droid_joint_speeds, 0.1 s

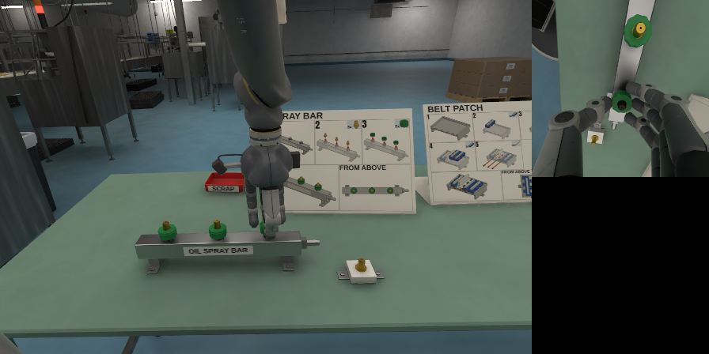R joints 2 36 15 106 -26 46 -29, 586 91 110, 0 0 -100, 79 61 0, 31, tips 0 -26 175, 30 17 177, 0 29 179, -30 19 177. Torso joints 838. Base. Camera 136 -179 458, 78 47 -42, 50 -86 -4

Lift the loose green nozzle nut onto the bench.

[0.37, 0.09, 0.46, -0.02, -0.41, 0.10, -1.81, 0.89, 0.000, 0.000, 0.000, 0.000, 0.000, 0.000, 0.000, 0.000, 0.000, 0.000, 0.000, 0.000, 0.000, 0.000, 0.000, 0.00]
